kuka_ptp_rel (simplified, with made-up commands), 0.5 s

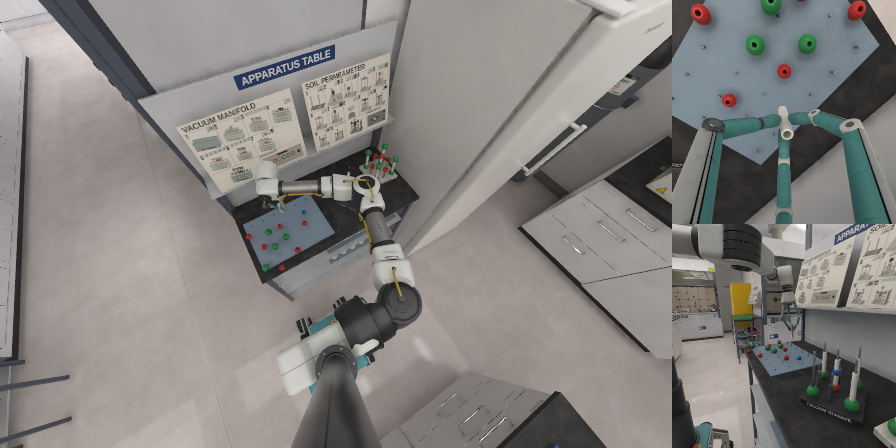R joints 84 23 -88 89 78 -86 51, 659 -38 160, 12 1 -99, 96 26 12, 8, tips 0 -10 199, 10 6 199, -8 5 199. Torso joints 456. Base. Camera 37 -33 1110, 39 -20 -90, -45 -89 0

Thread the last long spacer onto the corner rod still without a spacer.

PTP_REL {A1 1.18, A2 15.66, A3 2.38, A4 11.00, A5 2.78, A6 -2.16, A7 -5.07}
GRIP(0.0)
